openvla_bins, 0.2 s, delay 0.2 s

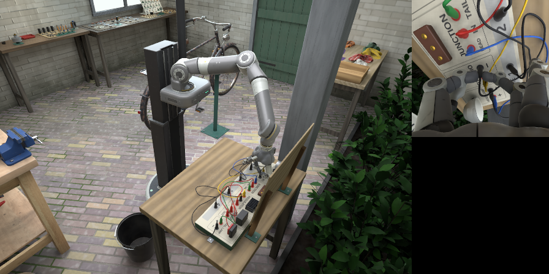R 288 192 1399, -1 80 60, -46 -54 71, 5, tips 0 -16 158, 30 109 170, 0 13 160, -30 108 169. Base. Camera 1039, 1 -81 -59

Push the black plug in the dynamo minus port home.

127 132 131 128 128 128 0 128 128 128 128 128 128 128 128 128 128 126 129 128 128 128
